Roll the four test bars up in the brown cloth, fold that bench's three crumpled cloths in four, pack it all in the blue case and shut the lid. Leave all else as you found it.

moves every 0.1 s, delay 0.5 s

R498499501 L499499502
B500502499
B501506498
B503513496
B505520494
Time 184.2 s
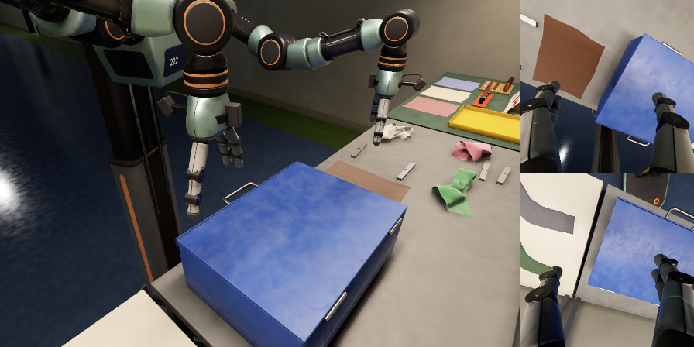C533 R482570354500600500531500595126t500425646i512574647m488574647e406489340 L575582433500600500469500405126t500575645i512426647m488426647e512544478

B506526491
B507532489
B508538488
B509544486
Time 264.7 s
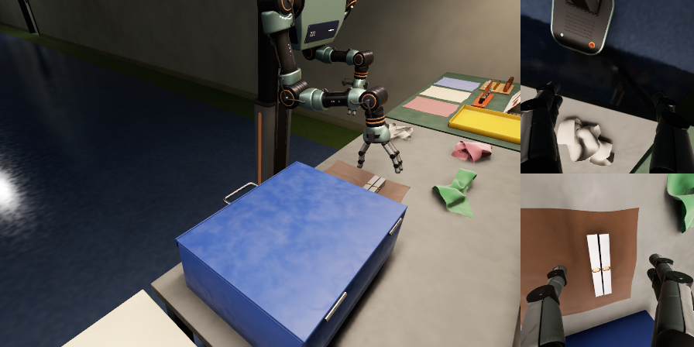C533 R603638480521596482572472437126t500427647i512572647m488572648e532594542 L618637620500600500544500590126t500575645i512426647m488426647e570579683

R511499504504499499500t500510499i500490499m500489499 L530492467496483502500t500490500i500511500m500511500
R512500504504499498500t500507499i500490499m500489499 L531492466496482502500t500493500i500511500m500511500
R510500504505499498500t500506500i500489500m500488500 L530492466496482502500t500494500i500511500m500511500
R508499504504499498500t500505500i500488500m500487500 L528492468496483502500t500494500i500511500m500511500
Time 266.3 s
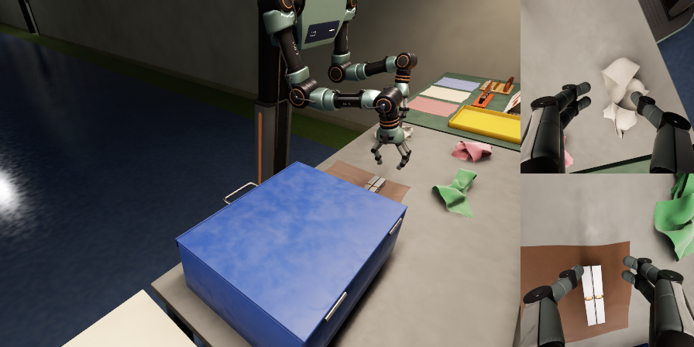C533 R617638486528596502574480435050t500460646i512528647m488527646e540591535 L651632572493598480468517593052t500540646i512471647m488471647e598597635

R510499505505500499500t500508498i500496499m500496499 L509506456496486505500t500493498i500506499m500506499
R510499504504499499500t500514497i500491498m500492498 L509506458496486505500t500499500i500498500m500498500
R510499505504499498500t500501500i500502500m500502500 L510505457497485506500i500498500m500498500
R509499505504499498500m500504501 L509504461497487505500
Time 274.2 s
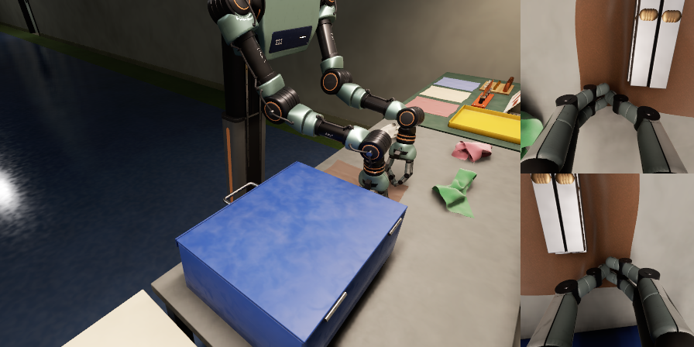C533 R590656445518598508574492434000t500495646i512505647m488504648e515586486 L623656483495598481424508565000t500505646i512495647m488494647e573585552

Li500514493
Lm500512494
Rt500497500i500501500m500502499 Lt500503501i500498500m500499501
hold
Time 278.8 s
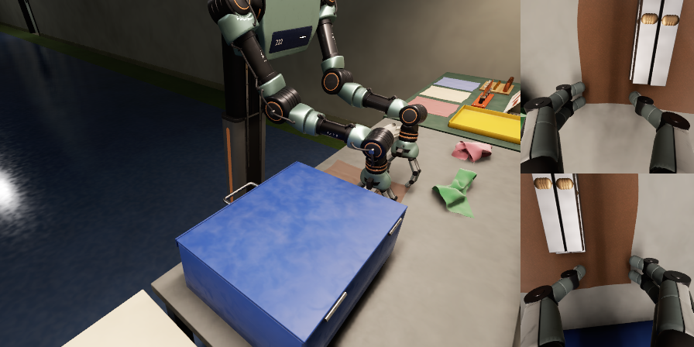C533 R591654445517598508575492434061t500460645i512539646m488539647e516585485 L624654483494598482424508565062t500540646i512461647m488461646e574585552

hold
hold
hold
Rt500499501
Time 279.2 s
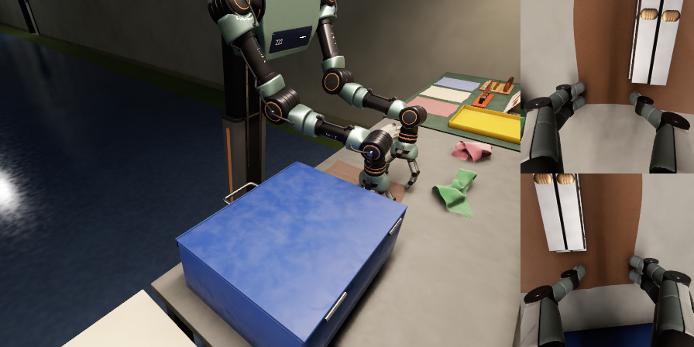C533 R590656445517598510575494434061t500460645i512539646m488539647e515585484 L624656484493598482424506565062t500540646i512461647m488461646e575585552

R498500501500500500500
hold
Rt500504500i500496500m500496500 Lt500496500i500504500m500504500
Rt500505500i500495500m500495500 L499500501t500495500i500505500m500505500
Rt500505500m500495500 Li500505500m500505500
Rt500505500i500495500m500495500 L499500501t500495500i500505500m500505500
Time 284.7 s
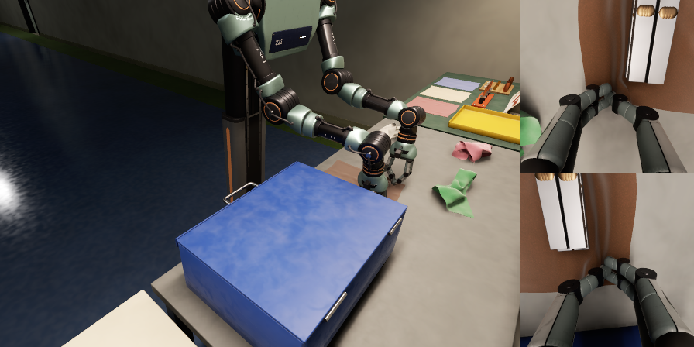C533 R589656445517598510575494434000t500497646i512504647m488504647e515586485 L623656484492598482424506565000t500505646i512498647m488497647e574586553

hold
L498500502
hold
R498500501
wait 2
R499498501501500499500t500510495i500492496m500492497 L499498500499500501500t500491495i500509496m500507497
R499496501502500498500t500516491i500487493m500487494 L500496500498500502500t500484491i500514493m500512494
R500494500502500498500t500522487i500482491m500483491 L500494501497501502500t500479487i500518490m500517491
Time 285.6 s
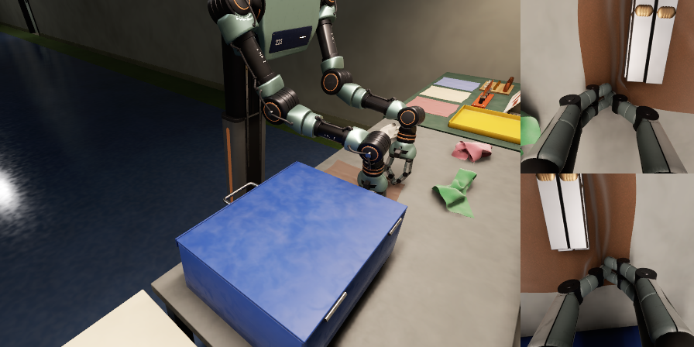C533 R589656445517598510575494434000t500497646i512504647m488504647e515586485 L623656485492598482424506565000t500505646i512498647m488497647e574586553

R500493499502499498500t500520488i500484492m500485492 L500493501497501501500t500479488
R500493500502499498500t500521487i500483491m500484491 L500493501498500501500i500517491
R499494500502500498500t500520488m500484492 L501493500497500502500m500515492
R499494500502500498500 L500494500t500503501i500496500m500497501
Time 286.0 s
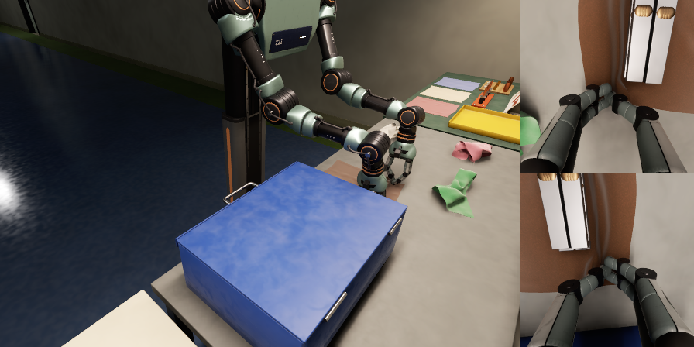C533 R589656445518598511575494434000t500497646i512504647m488504647e514586485 L623656485491598481424506565000t500504646i512498647m488498647e574586553

R500494500502499498500t500495500i500502500m500502500 L500494501498501502500
R500494500502499497500 L499493500497501502500
R499494500t500496500m500501500 L500493500t500498499i500501499m500501499
R499496500501500499500t500504498i500496498m500496498 Lt500499500i500501500m500501500
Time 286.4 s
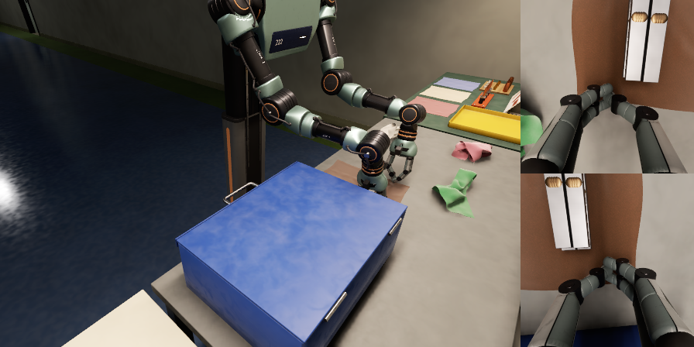C533 R589654445520597514575494434000t500499645i512502646m488503646e513587484 L623654485489597478424506565000t500502645i512500646m488499646e575587555

R500497501t500503499i500498499m500498499 L499498501499500500500m500501500
Lt500499500
Rm500499500 Lt500500499i500500499m500500499
Lt500500499i500500499
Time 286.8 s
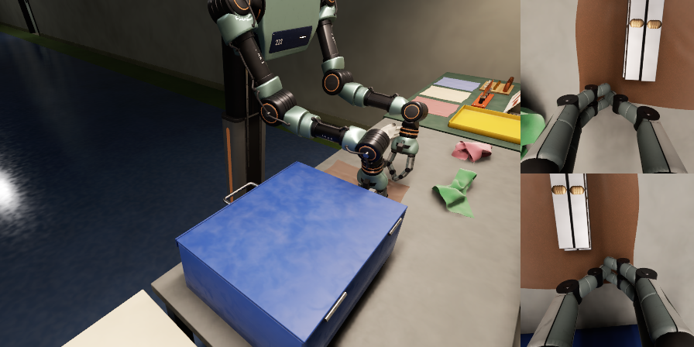C533 R589652445524596517575493434000t500495645i512504646m488504646e512587483 L623652484486596474425507566000t500505645i512496646m488497647e575587556

hold
Rt500501500 Lt500498499i500502499m500502499
Lt500497499
Ri500499500
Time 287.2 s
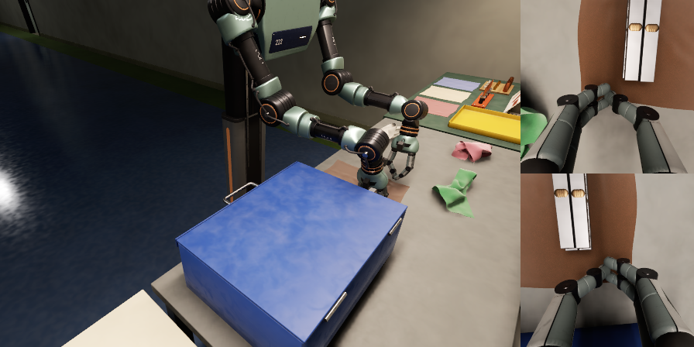C533 R589651445524595518575493434000t500496645i512503646m488504646e512587483 L623651484486595473425507566000t500505645i512496646m488497647e575587556

Rm500499500
Li500502500
Rt500500499i500499500
Rm500500499
Lt500498500m500501500
Rt500502499i500499499m500499499
Rt500503500i500498499m500498500 Lt500499500i500501500
Lt500500499i500500499m500501500
Lt500501500i500500499m500500499
Rt500501500i500499500m500499500
Rt500499500i500501500m500500499 Lt500498499i500501499m500501499
Rm500500499 Lt500497499i500502500m500502500
hold
Rt500502499i500498499m500499500
Rm500498500 Lt500499500
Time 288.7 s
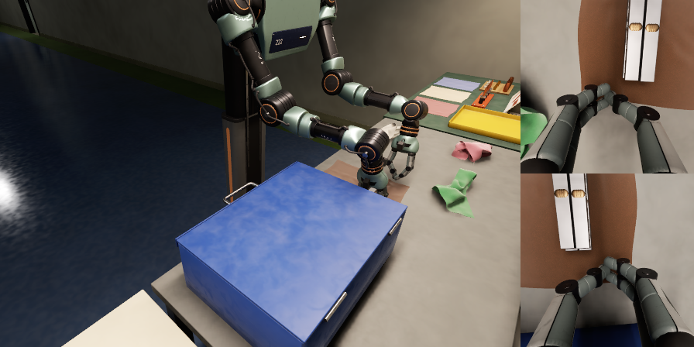C533 R589651445524595518575493434000t500495645i512504647m488504646e512587483 L623651484486595473425507565000t500504645i512496646m488496646e575587556

Li500501500m500501500
Lt500499500
Lt500499500
Rt500501500 Lt500500499i500500499m500500499
Lt500500499
hold
Ri500499500m500499500 Lt500498499i500502499m500502499
Lt500497499
Rt500500499
Rm500500499
hold
Rt500502499m500499499
Rt500503499i500498499m500498499
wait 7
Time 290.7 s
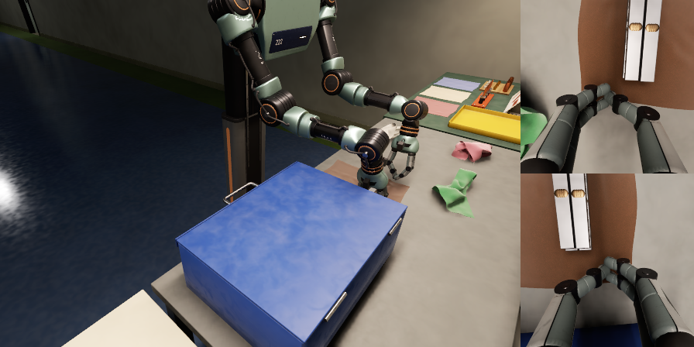C533 R589651445524595518575493434000t500495645i512503646m488504646e512587483 L623651484486595473425507565000t500504645i512496646m488496646e575587556

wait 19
Lt500498500
hold
Lt500499499m500501500
Li500501500
L500499501t500500499
R500499500 L501499500t500498499 B499500500
R503499498 L504499498i500502499m500502499 B496499500
R506499496 L506499496 B492499500
R507499495 L508499495 B489498500
R508498495 L508498495 B488498500
R509498494 L510498494500500500500 B487497500
R509499494 L509499494 B487498500
R508499495 L508499495 B489498500
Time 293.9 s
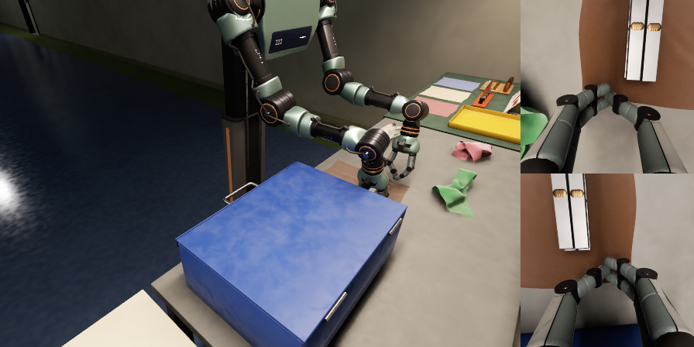C533 R590651445524595518575493434000t500495645i512503646m488504646e512586483 L624651484486595473425507565000t500505645i512496646m488496646e576586556

R505499497 L505498497 B493499500
R503499499
R501500500
hold
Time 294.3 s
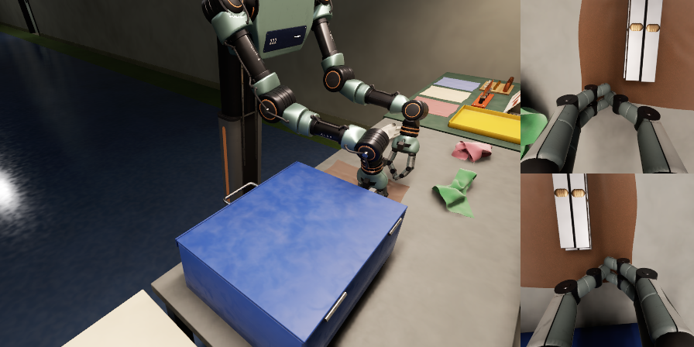C533 R589651445524595518575493434000t500495645i512503646m488504646e511582481 L623651484486595474425507566000t500505645i512497646m488497646e576582556

hold
hold
hold
hold
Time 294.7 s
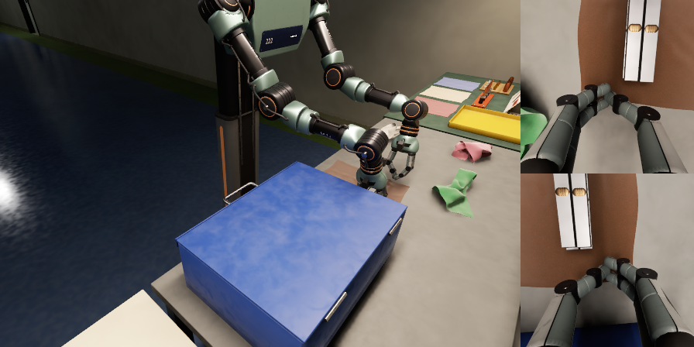C533 R589651445524595518575493434000t500495645i512503646m488504646e511581481 L623651484486595473425507566000t500505645i512497646m488497646e577581556

hold
hold
hold
hold
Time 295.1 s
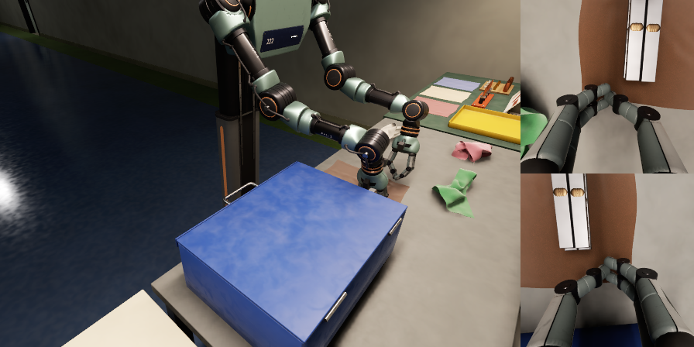C533 R589651445524595518575493434000t500495645i512503646m488504646e511581481 L624651484486595474425507566000t500505645i512497646m488497646e576581556

hold
R500501500496500505500 L500501500506500497500
R501503499492501510500t500497500i500503500m500503500 L500503499511499493500t500502500i500497500m500497500
R503503499490501512500t500484501i500516501m500516501 L501504497514499491500t500516502i500484502m500484502
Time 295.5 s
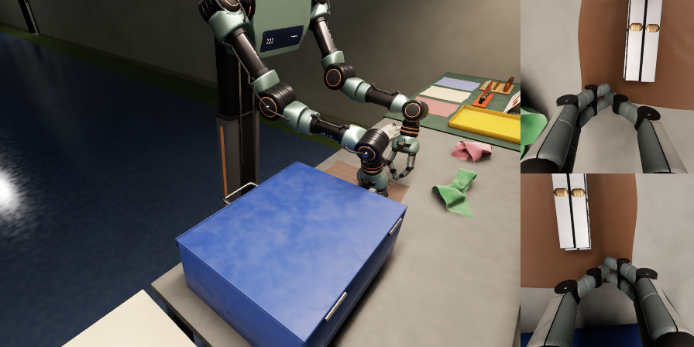C533 R589651445524595518575493434000t500495645i512503646m488504646e511581481 L624651484486595474425507566000t500505645i512497646m488497646e577581556

R502504499490501512500t500473501i500527501m500525501 L501505498514499492500t500522501i500475501m500475501
R501503499491500511500t500473500i500524500m500525500 L500504498512500493500t500527500i500476500m500476500
R500503500493500508500i500518500m500519500 L499504499508500494500i500481499m500481499
R499503501496500504500i500510499 L499503501504500497500
R499504502m500505500 L499503501502500499500t500504500
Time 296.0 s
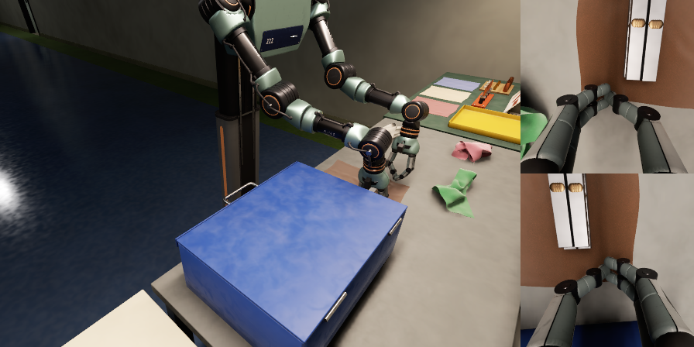C533 R589652444515598511575495434000t500494645i512505646m488505646e516578482 L624652484492598483425505565000t500505645i512495646m488495646e576578551

R499504501 L499504502i500498500m500498500
R498504501i500501500 L499504501
hold
R499500501
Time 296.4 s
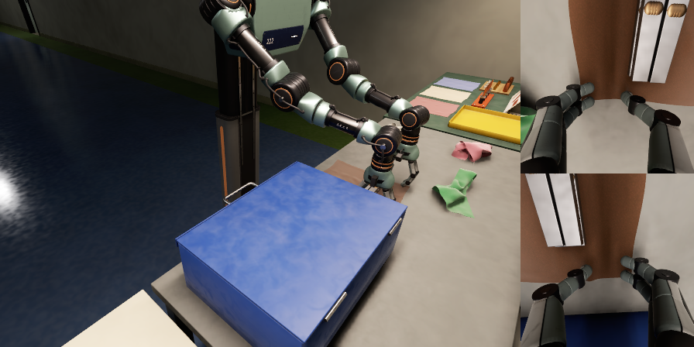C533 R590655443502600500575499434047t500466645i512530647m488531647e522572482 L625655483501600498425502566046t500533645i512470647m488469647e577573545

hold
hold
Rt500500501
hold
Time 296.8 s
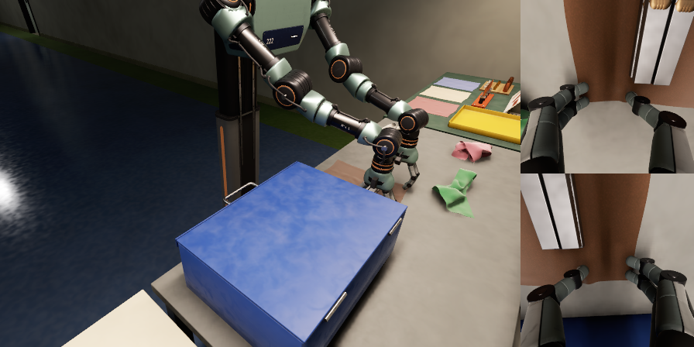C533 R590657443501600499575498434052t500465645i512534647m488534647e523571481 L625657483501600499425501566052t500535646i512466647m488466647e579571544

R498499501t500504501i500496500m500496500 Lt500496500i500504500m500504500
Rt500505500i500495500m500495500 L498499502t500495500i500505500m500505500
R497500502t500506500i500495500m500495500 Lt500495500i500505500m500505500
Rt500503499i500498499m500498499 L498500502i500502500m500502500
R497500502t500506499i500496499m500496499 L498500502t500494499i500504499m500504499
Rt500502500i500499500m500499500 L497500502t500491498i500506499m500506499
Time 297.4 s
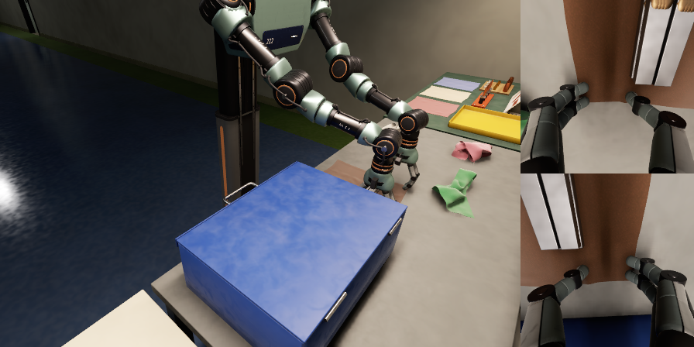C533 R590657443501600499575498434052t500465646i512534647m488534647e523571481 L625657483501600499425501566052t500535646i512466647m488466647e579571544

R497500502t500505499i500497500m500497500 L497500502499500499500i500506499m500506499
Rt500499501i500500501m500500501 L498499502
R498500502 L498499502t500498500i500503500m500503500
Rm500501500 L499499502t500500501i500501500m500501500
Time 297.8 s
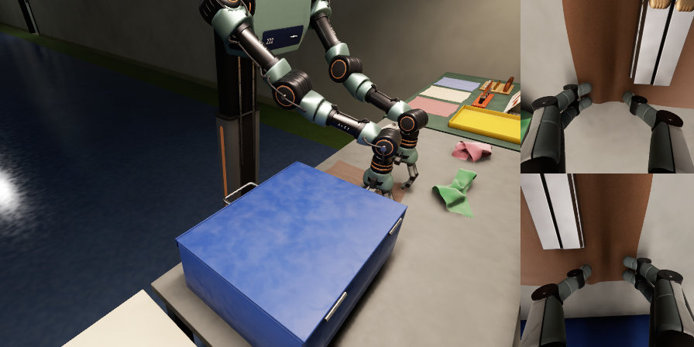C533 R589657444501600499575499434042t500470645i512529646m488529646e523572481 L624657484501600499425501566043t500531646i512471647m488471647e578572544

Lt500501501
Rt500497501
Lm500500501
R498500502t500503500i500495500m500496500 Li500501500m500501500
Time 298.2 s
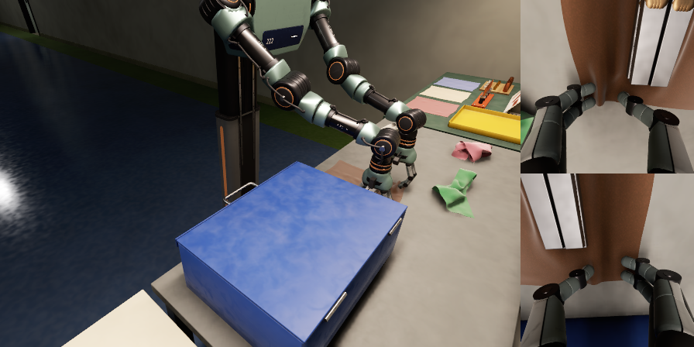C533 R589657444501600499575499434038t500473645i512528646m488527647e522573482 L624657484502600499425502566029t500522644i512476646m488476646e576574545

R497500502t500505500i500494500m500495500 L498499502t500497500i500503500m500503500
R497500502 Lt500495499i500505499m500505499
R497500502i500498500m500499500 L497499502t500495499
R497500502499500499500t500506498i500496498m500496499 Lt500496499i500504499m500504499
Rt500508498i500494498m500494499 L498499502t500499500i500502500m500502500
R498500502t500500501i500499500m500499500 L498499502i500500501
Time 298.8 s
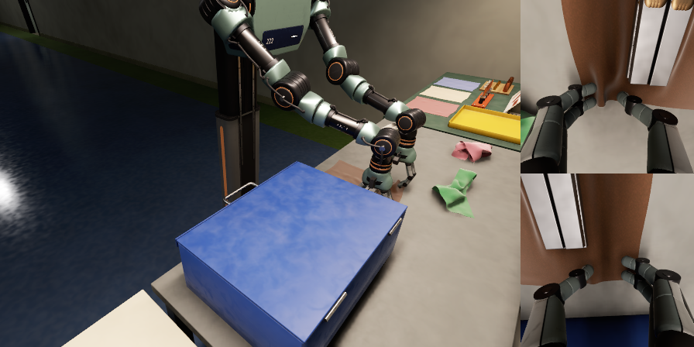C533 R589657444501600499575499434036t500473646i512526647m488526646e522573483 L624657484502600499425502566028t500522644i512477646m488477646e576574546

R498499502t500497501i500502501 L497499502t500502501m500499501
R497499502t500495502
R497500502t500495501 L498499502
hold
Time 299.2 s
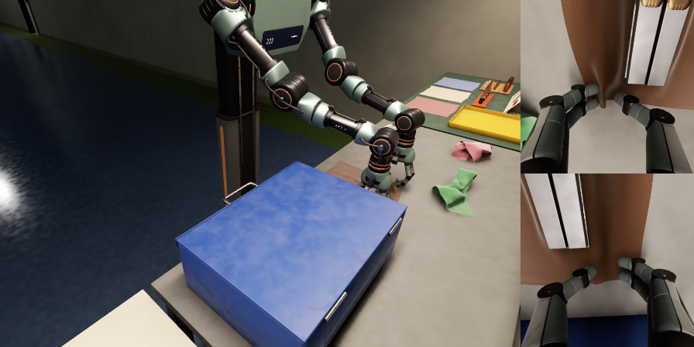C533 R588657445502600499575498434026t500478645i512521646m488522646e521575484 L623657485502600499425502566018t500517643i512482645m488482645e575575546

Rt500496501
Lt500502501i500499500
Rt500497501
Lm500499500
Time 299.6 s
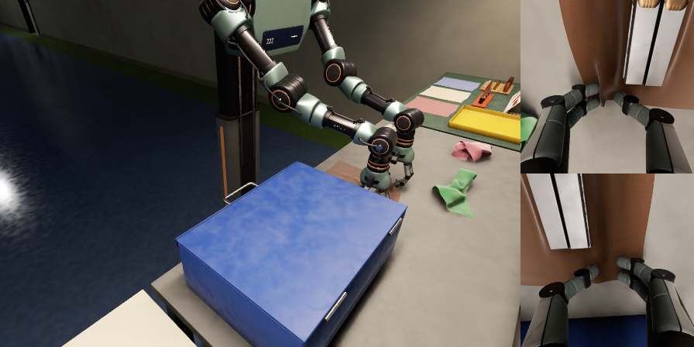C533 R588657445502600498575497434026t500479645i512521646m488522646e520576485 L622657485502600499425502566019t500518644i512482646m488482646e574576547

hold
Rt500504500i500495500m500496500 Lt500499500i500502500m500501500
R498500501 L499499502499500499500t500496499i500504499m500504499
Rt500505500 L498499502t500495499i500505499m500505499
R498499501499500499500t500501500i500499500m500499500 L497499502t500495499i500505499
Rt500504499i500497499m500497499 Lt500496499m500504499
R498499501t500500501i500499500m500501500 Lt500497499i500503499
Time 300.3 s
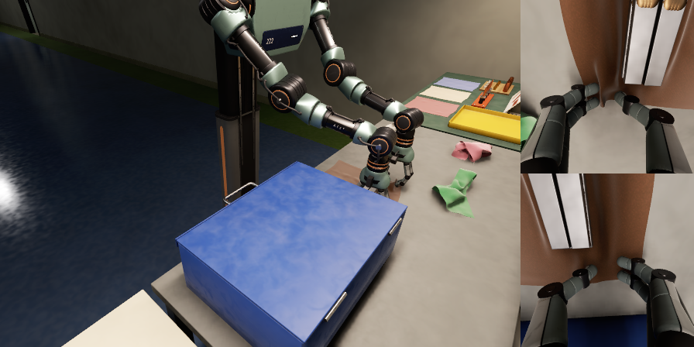C533 R588657445502600498575498434028t500477645i512522646m488522646e520576485 L622657485502600499425502566021t500519645i512481646m488481646e574576547

R499499501t500503499i500498499m500498499 Lt500497500i500503500m500503500
Rt500505498i500496499m500496499 Lt500498500
Rt500499500i500501500m500501500 Lt500498500m500502500
Rt500501500i500499500m500500501 L499499501i500502500m500502500
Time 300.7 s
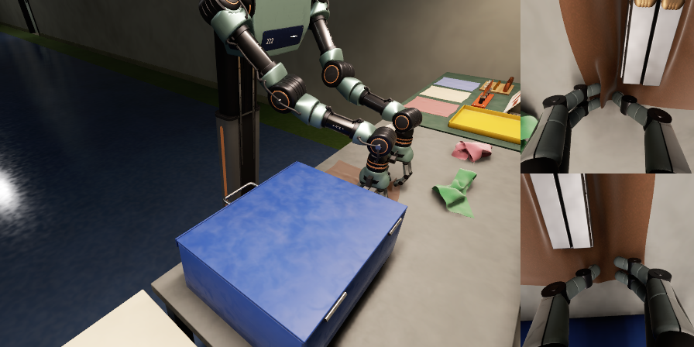C533 R587657446502600498575497434019t500482645i512517646m488518646e519577486 L622657486502600498425503566011t500514644i512486645m488485645e572577548

Rt500497501i500502501 Li500501500
R499497501t500498501 Lt500494498i500505499m500505499
R499495501 Lt500487494i500511496m500511496
R499494501 Lt500485493i500512495m500512495
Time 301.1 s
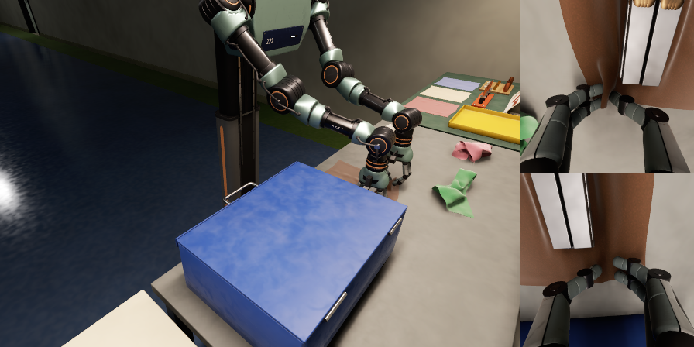C533 R587657446503600498575497434012t500486644i512514646m488516645e519577486 L622657486502600498425503566005t500511643i512488645m488488645e572577548

R499494501 Lt500488494i500511496m500511496
R499496501 Lm500510496
hold
Lt500488494i500511495m500510495
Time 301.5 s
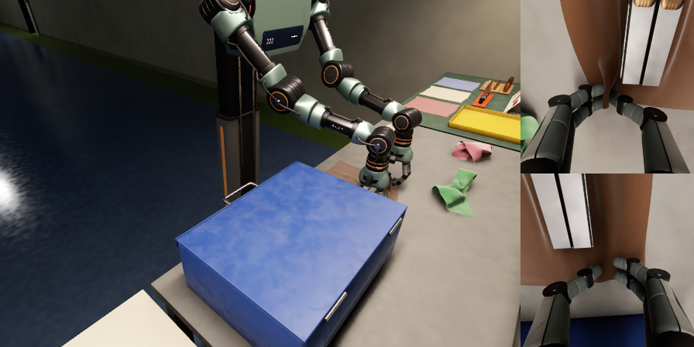C533 R587656446503600498575497434016t500483645i512516646m488517646e519577486 L622657486502600498425503566000t500506641i512493644m488493644e572577548

hold
Rt500498500i500503500m500502500
R500498500t500489500i500511500m500510500
R502498499501500501500t500483500i500518500m500517500 Lm500511495
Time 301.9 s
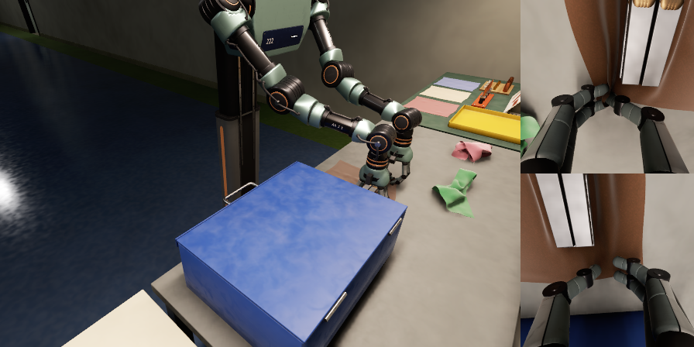C533 R587655446503600498575497434017t500483645i512516646m488517646e519578487 L622657486502600498425503566000t500505642i512494644m488494644e572577548

R504499498t500485500i500515500
R504499498501500501500
R504499498501500501500 Lt500487493
R504499498501500501500
hold
R500500500 Lt500487494
R499501501
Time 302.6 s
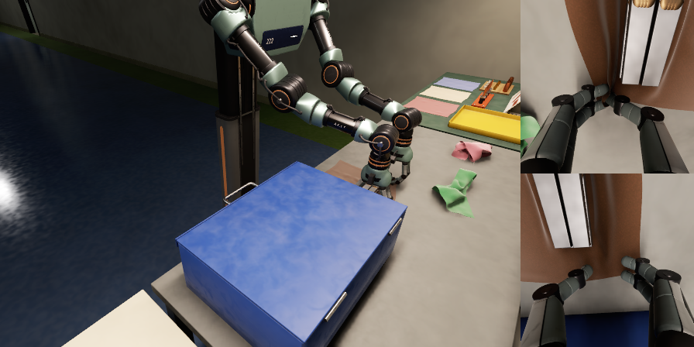C533 R589655445502600499576498434048t500467645i512532647m488532646e521574484 L622657486502600498425503566000t500505642i512494644m488494644e572577548

R499501501500500500500
R499502501 Lt500487493i500512495
R499502501 Lm500512495
hold
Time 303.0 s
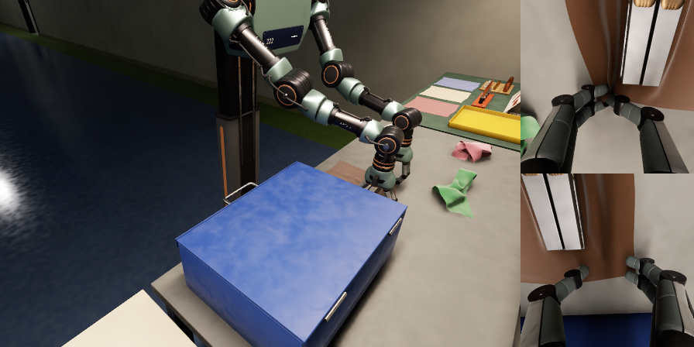C533 R590655444500600500576500434052t500465645i512534647m488534646e524571481 L622657486502600498425503566000t500505642i512494644m488494644e572577548

hold
Lt500486493
Li500513494
Lm500512494
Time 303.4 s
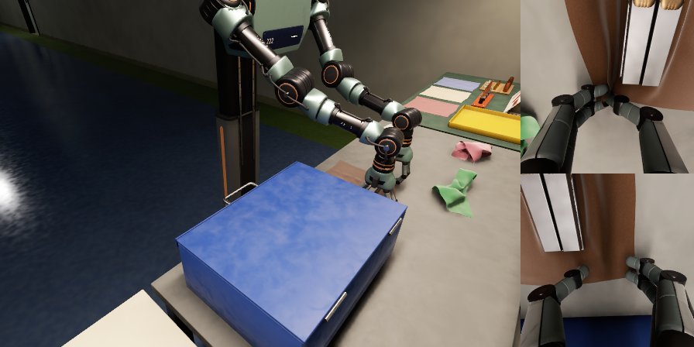C533 R591657444500600500576500434052t500465645i512534647m488534646e525569480 L622657486502600498425503566000t500504642i512494645m488494645e572577548

Lm500513494
hold
hold
Lt500486492
R497498502
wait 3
R498499501t500505500i500495500m500495500
hold
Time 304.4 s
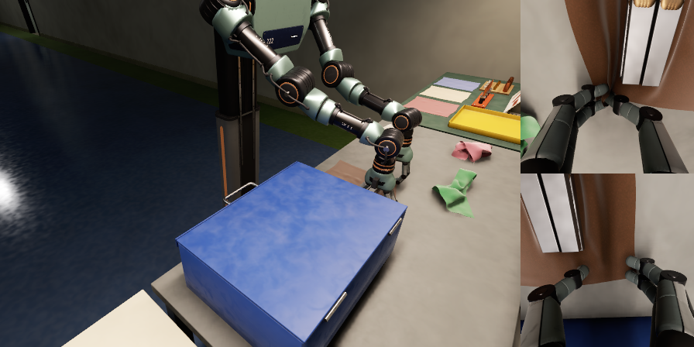C533 R591657444500600500576500434052t500465645i512534646m488534646e525569480 L622657486502600498425503566000t500504643i512494645m488494645e572577548

R497499502t500505500
R496498503i500498500
Rt500506499i500496499m500496499
R498499502t500508498i500494499m500494499
R498499502i500494499m500494499
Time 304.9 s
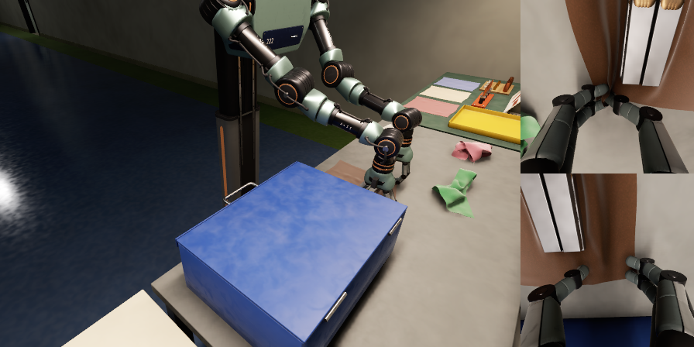C533 R590657444500600500576500434048t500467645i512532646m488532646e524570480 L622657486502600498425503566000t500504643i512494645m488494645e572577548

Rt500497501i500501501m500501501
R498498502
hold
hold
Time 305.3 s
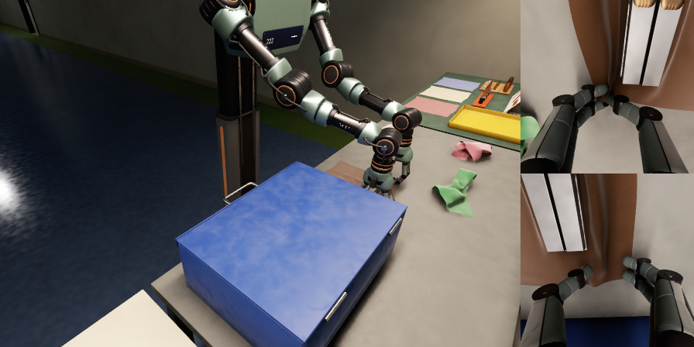C533 R589657445500600500576500434038t500472645i512528646m488528646e523571481 L622657486502600498425503566000t500504643i512494645m488494645e572577548

hold
R499499501500500501500
R499500501501500501500
R498500501501500501500
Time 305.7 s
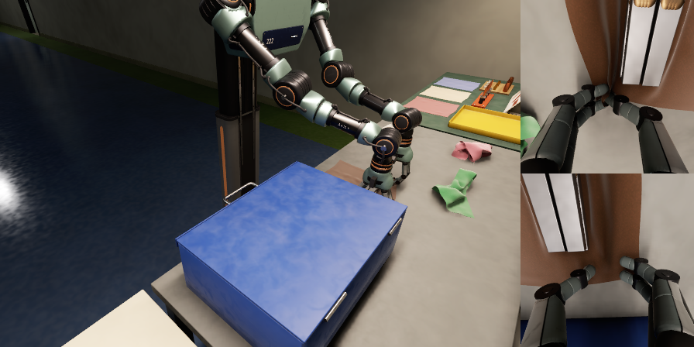C533 R589657445500600500576500434037t500472645i512527647m488527647e523572482 L622657486502600498425503566000t500504643i512494645m488494645e572577548

Rm500501500
Ri500501500
hold
Rm500501500
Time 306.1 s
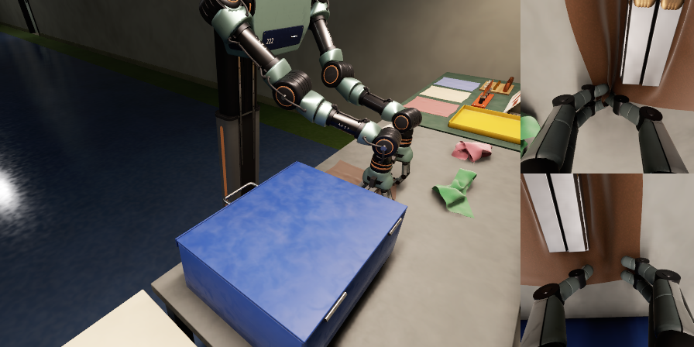C533 R589657445499600500576501435039t500471646i512527647m488527647e524571481 L622657486502600498425503566000t500504643i512494645m488494645e572577548

Ri500501500
R497500502m500502500
R496500503
R496500503
R496500503
R495500503
R495500503m500500501
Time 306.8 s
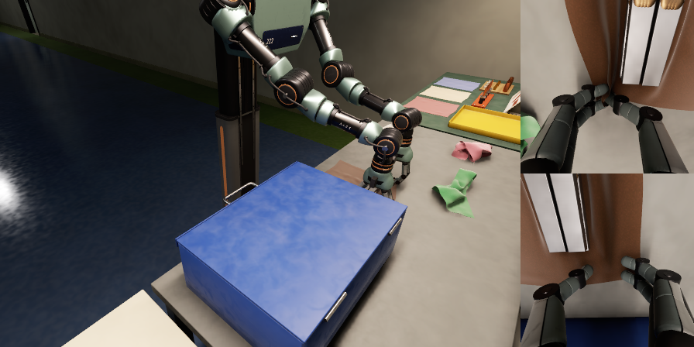C533 R589657445499600501576502434039t500471646i512528646m488527646e524571481 L622657486502600498425503566000t500504643i512494645m488494645e572577548

R496500503m500499501
R497500503i500500501
R496500503
R496500503i500499500
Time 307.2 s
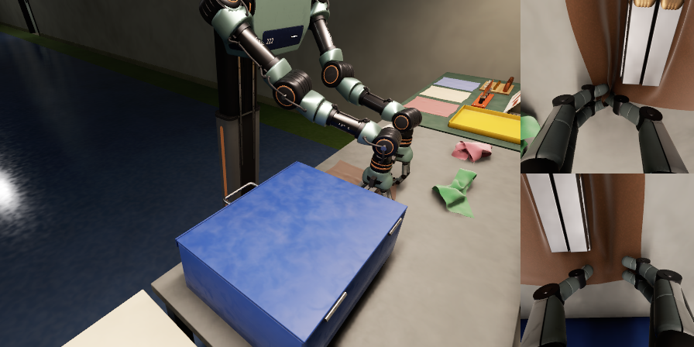C533 R589657446499600501576501434040t500471646i512528646m488529646e523572482 L622657486502600498425503566000t500504643i512494645m488494645e572577548

R496500503m500499500
hold
Rm500498500
R498500502
